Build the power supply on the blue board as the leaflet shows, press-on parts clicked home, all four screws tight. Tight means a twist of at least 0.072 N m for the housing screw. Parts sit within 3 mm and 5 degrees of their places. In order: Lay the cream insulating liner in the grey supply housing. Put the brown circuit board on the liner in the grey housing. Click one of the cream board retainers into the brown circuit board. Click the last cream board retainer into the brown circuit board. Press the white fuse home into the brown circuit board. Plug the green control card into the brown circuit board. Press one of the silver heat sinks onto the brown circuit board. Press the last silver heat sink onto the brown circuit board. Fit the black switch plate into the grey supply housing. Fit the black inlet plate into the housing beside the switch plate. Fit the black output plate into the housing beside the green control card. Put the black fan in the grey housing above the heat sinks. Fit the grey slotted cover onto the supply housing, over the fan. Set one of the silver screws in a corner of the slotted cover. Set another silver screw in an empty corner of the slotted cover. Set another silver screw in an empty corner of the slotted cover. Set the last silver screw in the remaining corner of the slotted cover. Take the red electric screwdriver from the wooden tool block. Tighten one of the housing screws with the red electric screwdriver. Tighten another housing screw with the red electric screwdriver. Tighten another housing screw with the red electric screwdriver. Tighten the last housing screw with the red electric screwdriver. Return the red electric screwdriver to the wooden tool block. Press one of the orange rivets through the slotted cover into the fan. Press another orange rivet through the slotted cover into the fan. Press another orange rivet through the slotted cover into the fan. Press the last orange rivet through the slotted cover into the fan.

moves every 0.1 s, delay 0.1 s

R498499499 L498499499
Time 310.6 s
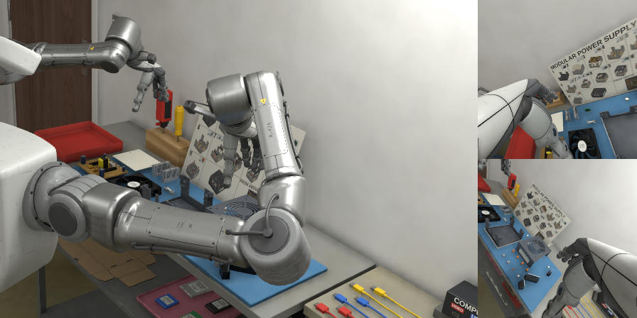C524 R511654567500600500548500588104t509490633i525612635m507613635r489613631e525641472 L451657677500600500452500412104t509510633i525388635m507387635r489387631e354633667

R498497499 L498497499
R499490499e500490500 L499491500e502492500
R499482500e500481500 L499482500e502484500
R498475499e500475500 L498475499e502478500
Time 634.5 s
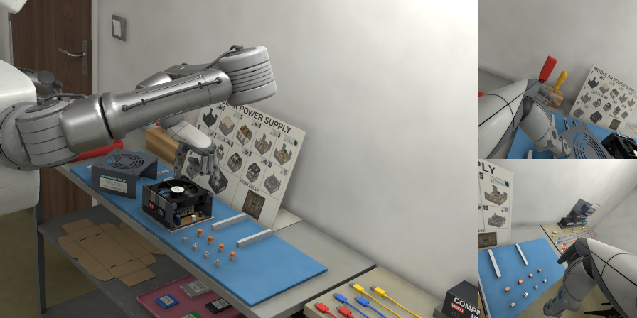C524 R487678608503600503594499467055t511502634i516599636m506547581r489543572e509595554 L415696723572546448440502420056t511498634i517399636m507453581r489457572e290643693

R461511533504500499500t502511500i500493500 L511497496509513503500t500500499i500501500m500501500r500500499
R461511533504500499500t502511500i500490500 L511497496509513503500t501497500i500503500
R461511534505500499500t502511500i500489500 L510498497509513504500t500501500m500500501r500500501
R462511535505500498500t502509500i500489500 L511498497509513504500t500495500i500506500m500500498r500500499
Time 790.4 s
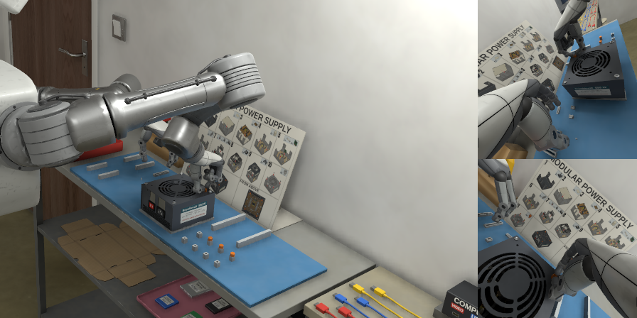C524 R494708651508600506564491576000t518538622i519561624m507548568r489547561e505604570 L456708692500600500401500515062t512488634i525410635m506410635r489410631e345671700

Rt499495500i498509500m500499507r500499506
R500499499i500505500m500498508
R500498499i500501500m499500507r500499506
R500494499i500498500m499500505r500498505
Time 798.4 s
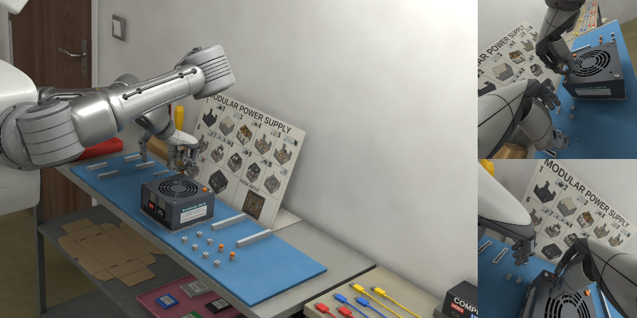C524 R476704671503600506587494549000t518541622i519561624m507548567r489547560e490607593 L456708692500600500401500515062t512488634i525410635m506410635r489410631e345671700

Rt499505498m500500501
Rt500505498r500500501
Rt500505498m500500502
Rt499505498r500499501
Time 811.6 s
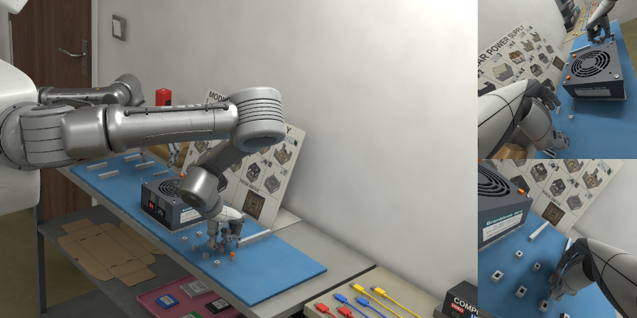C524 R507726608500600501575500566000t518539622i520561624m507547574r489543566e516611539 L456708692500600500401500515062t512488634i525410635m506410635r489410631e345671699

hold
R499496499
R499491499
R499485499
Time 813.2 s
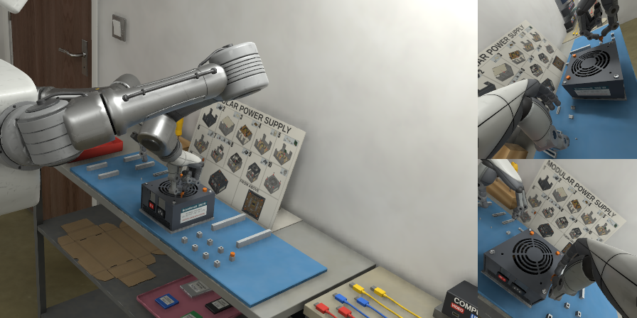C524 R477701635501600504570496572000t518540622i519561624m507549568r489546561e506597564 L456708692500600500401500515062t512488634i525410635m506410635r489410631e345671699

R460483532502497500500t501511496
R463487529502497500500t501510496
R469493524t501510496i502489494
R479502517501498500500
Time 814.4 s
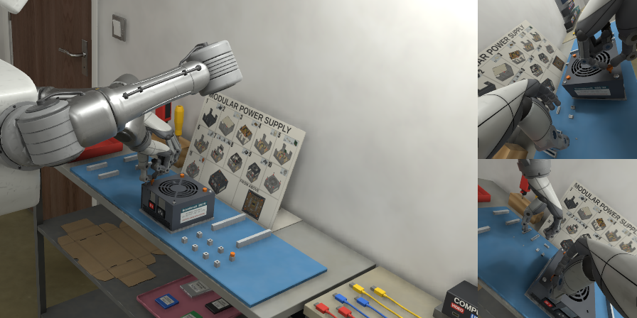C524 R456704654501600507565494575000t518540622i519560624m507549568r489546561e493603588 L456708692500600500401500515062t512488634i525410635m506410635r489410631e345671699

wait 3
R500499498
hold
hold
R501501498
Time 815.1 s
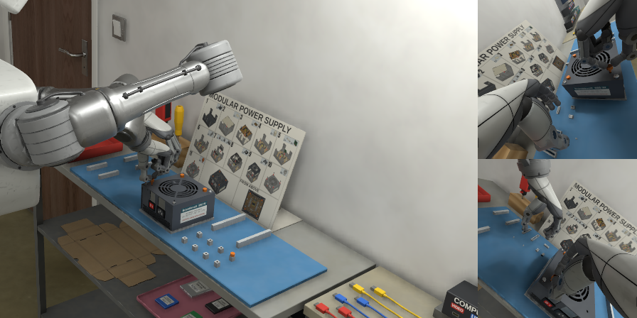C524 R456704654501600507565494575000t518540623i519560624m507549568r489546561e493603588 L456708692500600500401500515062t512488634i525410635m506410635r489410631e345671699

R501502498
R500503498
R500503499
R500502499
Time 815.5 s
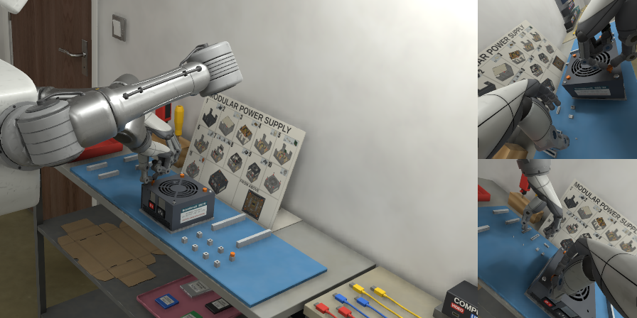C524 R457705654501600507565494575000t518540623i519560624m507549568r489546561e493603588 L456708692500600500401500515062t512488634i525410635m506410635r489410631e345671699

hold
hold
R500502498t501506497m500499501r500500501
R500504498t501510496i502492496
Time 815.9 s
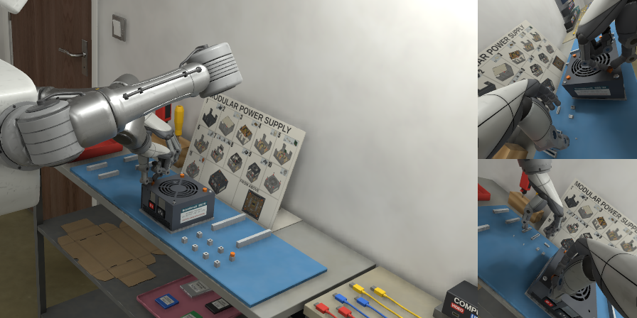C524 R457706654501600507565494575000t518540623i519560624m507549568r489546561e493604588 L456708692500600500401500515062t512488634i525410635m506410635r489410631e345671699

R500506498t501510496i502491496r499500500
R500506499t501510496i502490495m500501499r500500499
R499507499t501511496i502489495
R499509499t501514495i502487493
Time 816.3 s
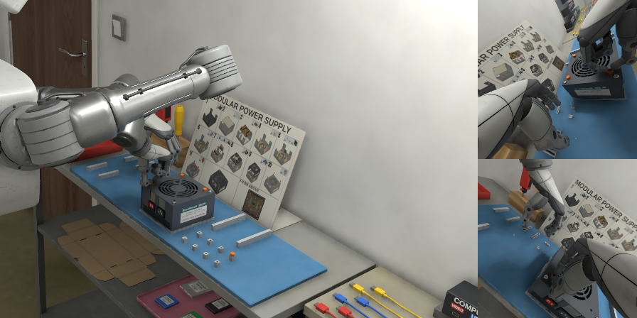C524 R457708654501600507565494575000t518540622i520560624m507548569r489546561e493605588 L456708692500600500401500515062t512488634i525410635m506410635r489410631e345671699

R499511499t501516494i502485492r500501499
R499512499t502518493i503482490
R499512499t502520492i503481490
Rt502522491i504479488
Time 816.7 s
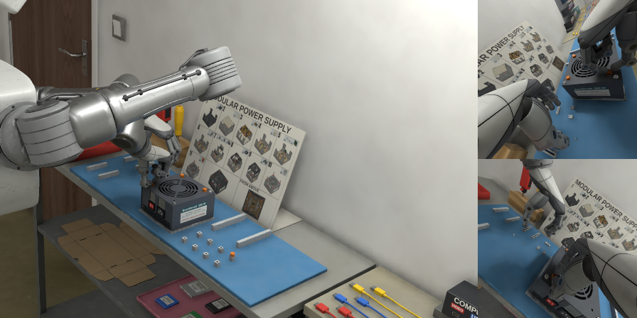C524 R457708654501600508565493575000t518539621i519560623m507549568r489547560e494606588 L456708692500600500401500515062t512488634i525410635m506410635r489410631e345671699

Rt502522491
Rt502522491
R499511499t503522491
R499505499t502523492m500500499
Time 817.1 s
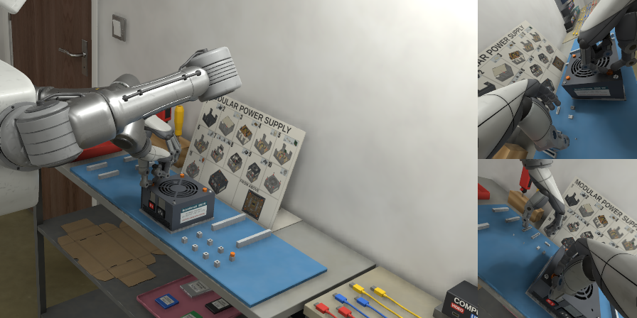C524 R457708654501600508566493575000t518539621i520560622m507549568r489547560e494606588 L456708692500600500401500515062t512488634i525410635m506410635r489410631e345671699

R499500499t502523492
R499499499t503522491
Rt503522490
Rt503522489i504479487
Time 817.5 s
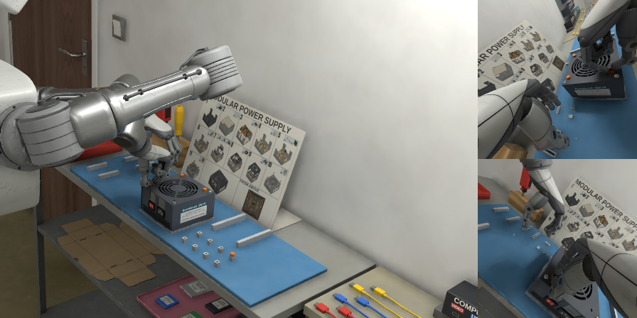C524 R457708654501600507565494575000t518540622i520560624m507549567r489547560e494606588 L456708692500600500401500515062t512488634i525410635m506410635r489410631e345671699

Rt503522489
Rt502517493i503484491
Rt500506498i501494497
Rt500499500i501500500
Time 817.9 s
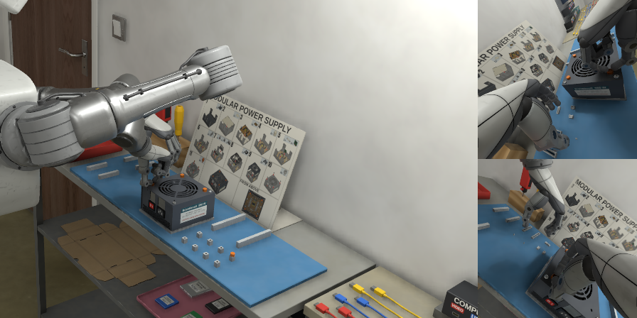C524 R457708654501600507565494575000t518540623i519560624m507549567r489547560e493606588 L456708692500600500401500515062t512488634i525410635m506410635r489410631e345671699

Ri501501500
Rt500499500i501502500
Rt500498500i500502500
Rt499496500i499504500
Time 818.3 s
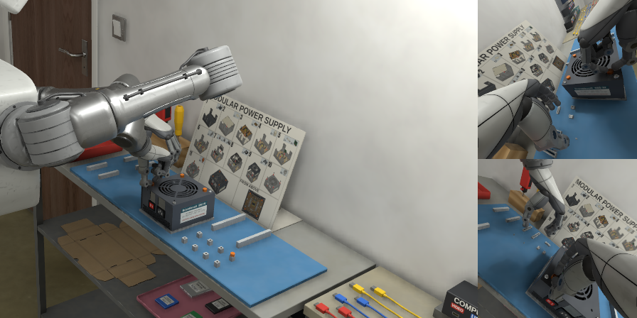C524 R457708654501600507565494575000t518539622i520561623m507549567r489547560e493606588 L456708692500600500401500515062t512488634i525410635m506410635r489410631e345671699

Rt499493500i498508500m500499504r500499503
Rt499496500m500498507r500497507
Ri499504500m499499509r500497507
R500498498m499499508r500498507
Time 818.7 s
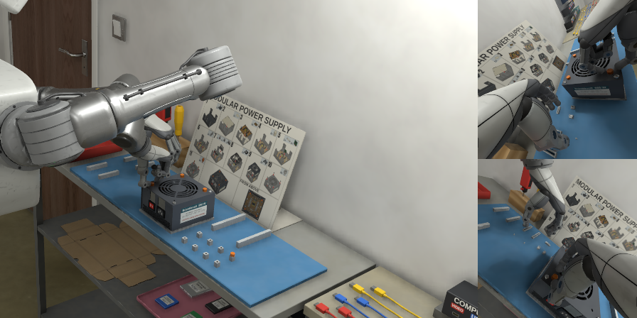C524 R457708654501600507565494575009t517533622i518569623m507547573r489545565e493606588 L456708692500600500401500515062t512488634i525410635m506410635r489410631e345671699

R500494498r500499505
R500488499
R499482499i500499500m500501502
R499480498
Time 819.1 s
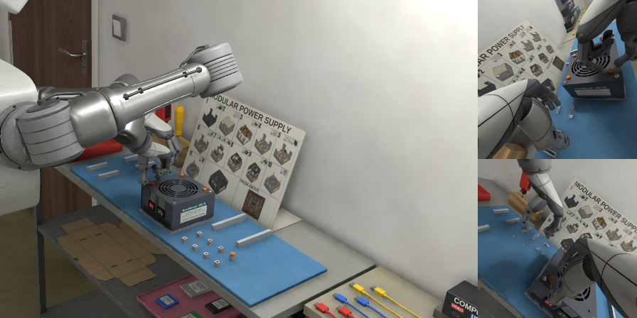C524 R457705654501600507565494575008t517533622i518569623m506546579r489543571e493604588 L456708692500600500401500515062t512488634i525410635m506410635r489410631e345671699

R500486498
hold
hold
hold
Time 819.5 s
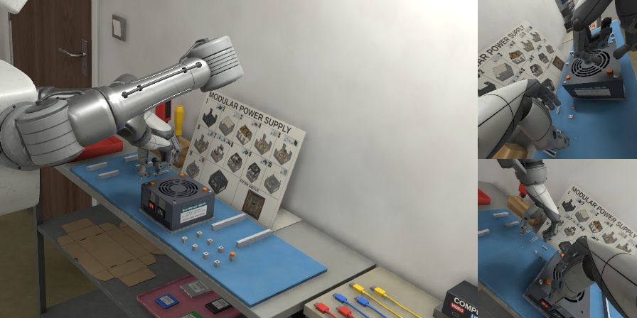C524 R457701653501600507565494575009t517533622i518569624m507547580r489543571e494600586 L456708692500600500401500515062t512488634i525410635m506410635r489410631e345671699

R515503485500501500500t500498500i500501500e510499488
R531506472499502500500e519497475
R539507464499503500500
R539507464499503501500
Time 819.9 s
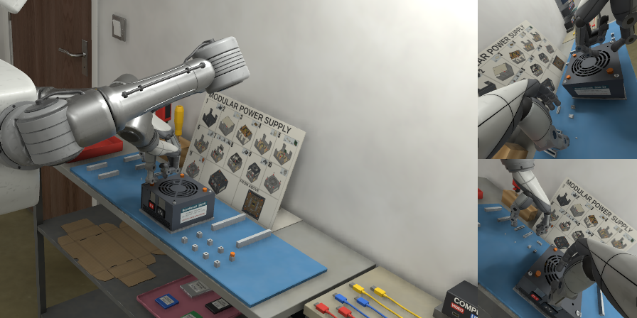C524 R464702646501600506567495574011t517532622i518570624m507547580r489543571e497599581 L456708692500600500401500515062t512488634i525410635m506410635r489410631e345671699

R538507465498503501500
R538508466498502500500
R537508466499502500500
R538508465499503500500e516499462
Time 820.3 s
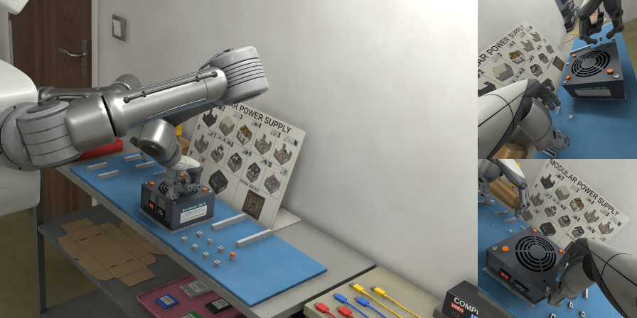C524 R480706632501600504569496572011t516531622i518570624m507547580r489543571e506599565 L456708692500600500401500515062t512488634i525410635m506410635r489410631e345671699

R538507465498503500500
R538506466498503500500
R537507466
R537508466499503500500
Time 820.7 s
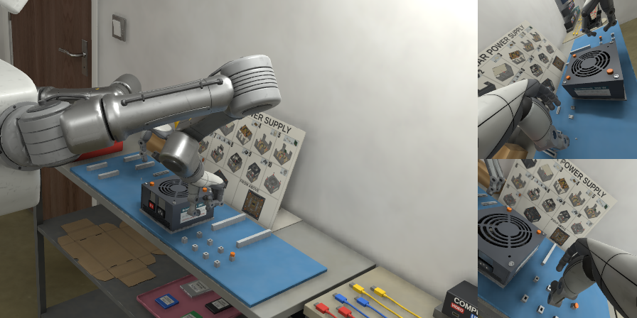C524 R496709617500600502572498569011t516531622i518570624m507547580r489543571e512598548 L456708692500600500401500515062t512488634i525410635m506410635r489410631e345671699

R538508465498503500500e505499466
R536507467498503500500e503498469
R529509474e503502476
R521514481e503508486
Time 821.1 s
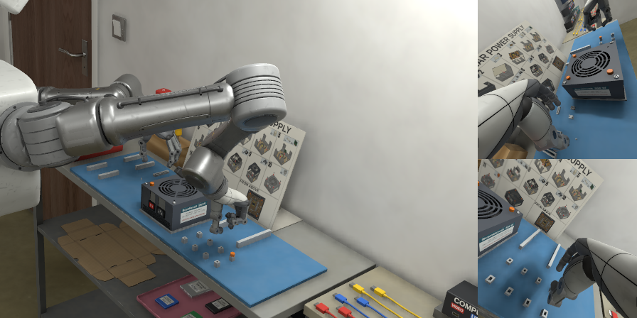C524 R510713603500600500575500566011t516531622i518570624m507547580r489543571e514598532 L456708692500600500401500515062t512488634i525410635m506410635r489410631e345671699

R511519489500501500500
R503522496
R499514500
R499505500
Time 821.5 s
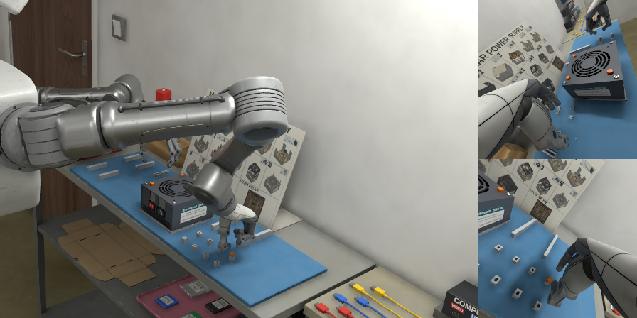C524 R514721599499600500575501566011t516531622i518570624m507547580r489543571e515603528 L456708692500600500401500515062t512488634i525410635m506410635r489410631e345671699

hold
hold
hold
hold
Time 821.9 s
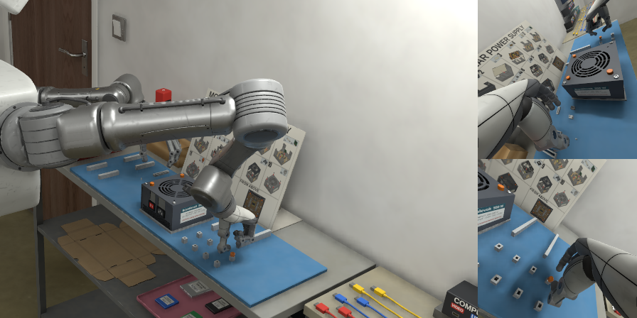C524 R515721599499600500575500566011t516531622i518570624m507547580r489543571e515604528 L456708692500600500401500515062t512488634i525410635m506410635r489410631e345671700

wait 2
R498505500500500499500
R498511500
R499513500
R499510500
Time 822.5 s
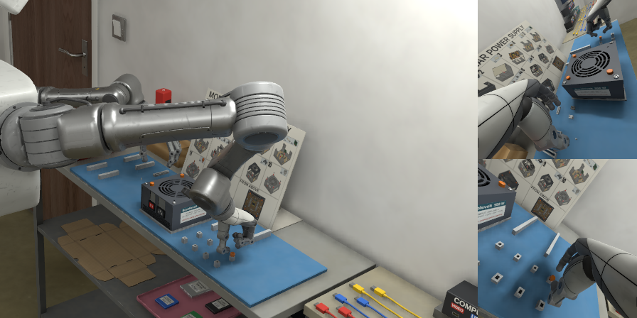C524 R514724599500600500575500566011t516531622i518570624m507547580r489543571e516607530 L456708692500600500401500515062t512488634i525410635m506410635r489410631e345671700

R499505500
R499501500
hold
hold
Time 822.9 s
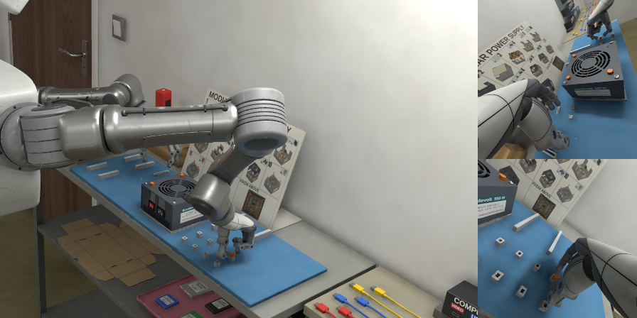C524 R514727599500600500575500566011t516531622i518570624m507547580r489543571e516609530 L456708692500600500401500515062t512488634i525410635m506410635r489410631e345671699

R499499499t501502500i500498500
Rt501505500i500495500
Rt501505500
Rt501505500i500495500
Rt501505500i501495500
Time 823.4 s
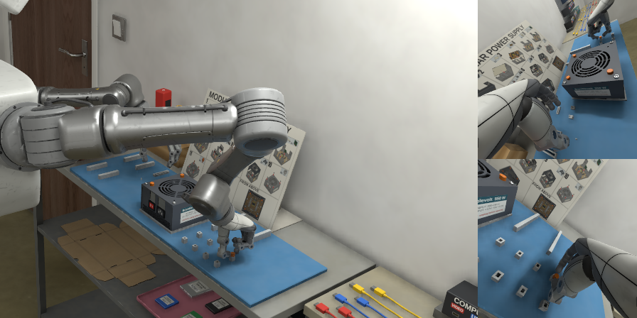C524 R514727599500600500575500566005t517536622i518566624m507547580r489543571e516609530 L456708692500600500401500515062t512488634i525410635m506410635r489410631e345671699

Rt501505500i501495500
Rt501505500i501495500
Rt500502499i500497498
Rt501506497i501494496m500500498r500501498
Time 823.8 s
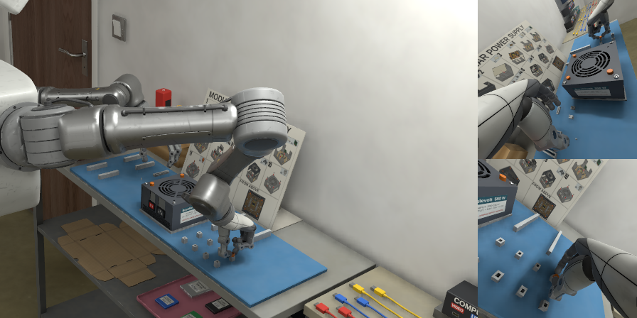C524 R514726599500600500575500566000t518540623i519563625m507547580r489543571e516609530 L456708692500600500401500515062t512488634i525410635m506410635r489410631e345671700

Rt501510495i502490494m500500496r500500497
Rt501510496r500500497
Rt500505498i500496498m500500497r500500497
Rt500505499m500500497r500500497
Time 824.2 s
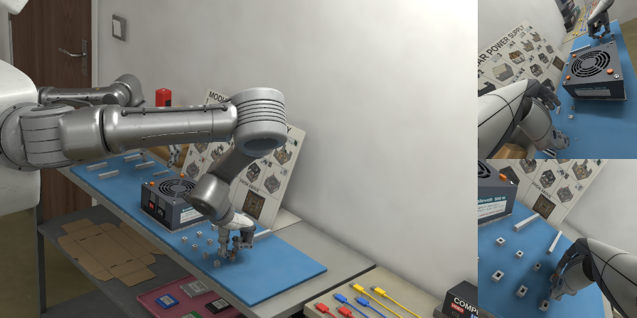C524 R514726599500600500575500566000t518540622i520562623m507547576r489543568e516609530 L456708692500600500401500515062t512488634i525410635m506410635r489410631e345671699

Rt500506498i500495498m500500497r500500497
Rm500500497r500501497
R500496499m500500497r500501497
R500492499m500500497r500501497
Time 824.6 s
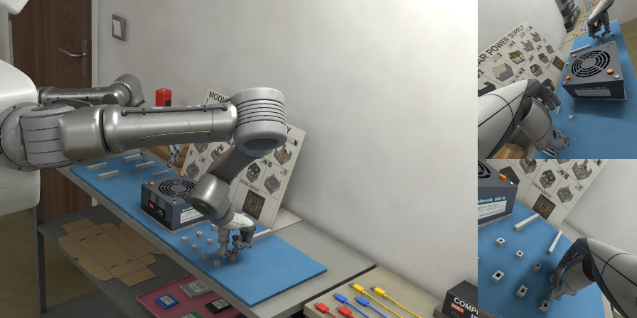C524 R514726599500600500575500566000t518540622i519562623m507547573r489544564e516609530 L456708692500600500401500515062t512488634i525410635m506410635r489410631e345671699

R499486499t500504499i500497499m500500497r500501498
R498481501m500501498
R493476504500501500500r500501500e496482504
R486474510500502500500t501505498i501496498e495482511
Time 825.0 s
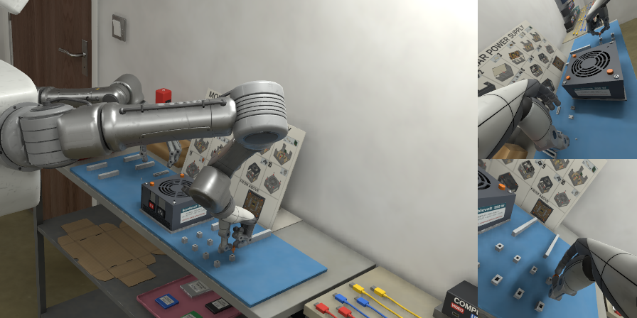C524 R514720600500600500575499566000t518540622i519562623m507548569r489545562e516605529 L456708692500600500401500515062t512488634i525410635m506410635r489410631e345671699

R474477519500504500500t501506498i501495498e495488524
R465480526501505499500t501507498i501494498r500501499e495495534
R460481530502505499500t501508497i501493497m500500499e493498541
R459482531502505499500t501509496i502492496
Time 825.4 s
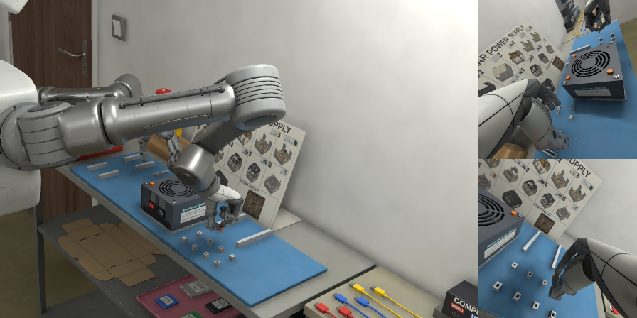C524 R503711609501600502579498561000t518540623i519562624m507548569r489546561e514600536 L456708692500600500401499515062t512488634i525410635m506410635r489410631e345671699

R460482530502505499500t501510496i502491496
R460483529502505500500t501511495i502490495
R460483529502506500500t501511495
R461483529501506499500t501511495r500500499e481497545
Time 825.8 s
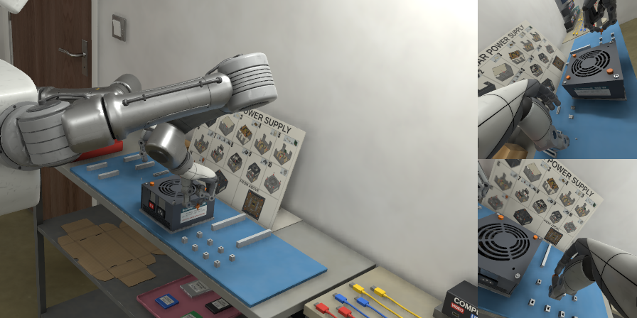C524 R487704622502600505584496555000t518540622i520562624m507548568r489547561e510599554 L456708692500600500401499515062t512488634i525410635m506410635r489410631e345671699

R465486526501505499500t501511495e480497541
R471493521501503500500t501511495e482501533
R482506512501502500500t501511495
R493516504
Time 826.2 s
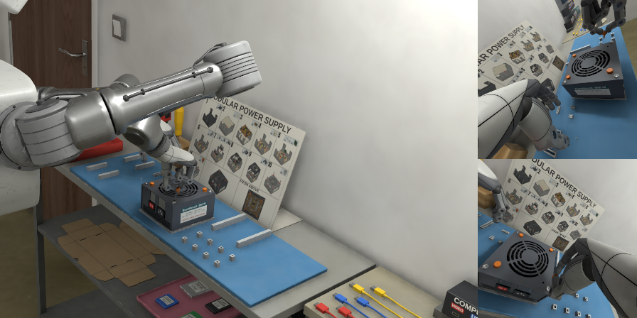C524 R474700633503600506587494549000t518540622i520562624m507548568r489547560e503598571 L456708692500600500401500515062t512488634i525410635m506410635r489410631e345671699

R499514499
Rt501508497i501493497
Rt501505498i500496498
Rr500500501
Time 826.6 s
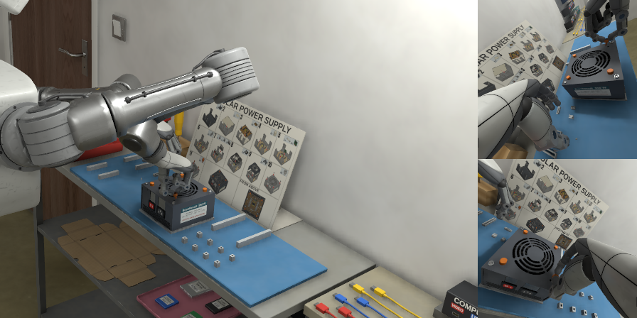C524 R474704634503600506587494549000t518540622i520562624m507548568r489547560e502602575 L456708692500600500401500515062t512488634i525410635m506410635r489410631e345671700

Rm500500501
hold
hold
hold
hold
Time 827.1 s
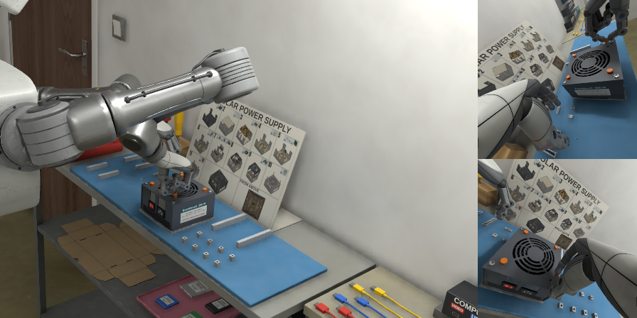C524 R474704634504600506587494549000t518540622i519562624m507548569r489547561e502602575 L456708692500600500401500515062t512488634i525410635m506410635r489410631e345671700

R500499498
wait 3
R500499500497500503500
R501499500494500505500
R501500500492500506500r500499501
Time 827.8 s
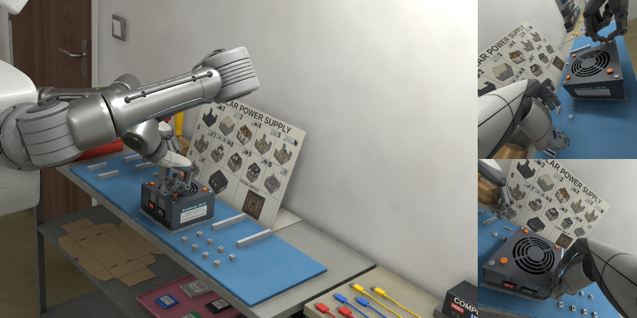C524 R474704634501600503587498549000t518540622i519562624m507548569r489547561e502602575 L456708692500600500401500515062t512488634i525410635m506410635r489410631e345671700

R501500500492500507500
R501500500492500507500
R501499500493500506500
R500500500495500504500
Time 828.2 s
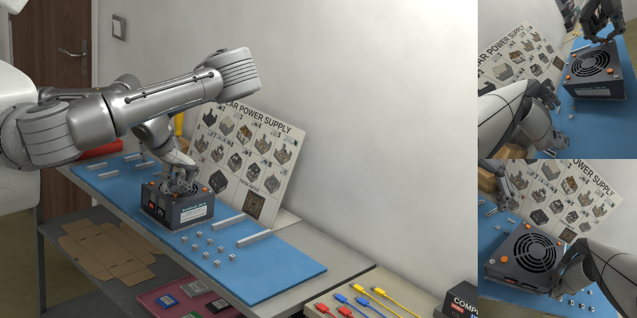C524 R474705634491599492587512548000t518540622i519562624m507548569r489546562e503601573 L456708692500600500401500515062t512488634i525410635m506410635r489410631e345671700

R500500499497500502500
R500500499499500501500
hold
hold
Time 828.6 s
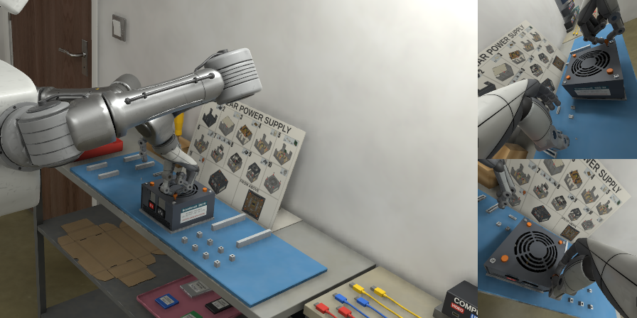C524 R474705634488599488586516548000t518540622i519562624m507548569r489546562e503602572 L456708692500600500401500515062t512488634i525410635m506410635r489410631e345671700

R498500498
R497500499
hold
hold
hold
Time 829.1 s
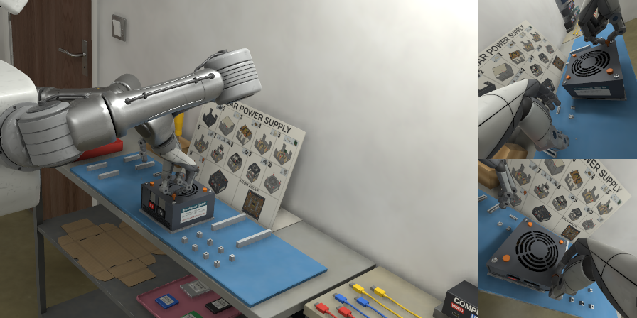C524 R473705634488599488586516548000t518540622i519562624m507548569r489546562e503602573 L456708692500600500401500515062t512488634i525410635m506410635r489410631e345671700

R500501498
R500502498
R499503499
R499502499
R500501499
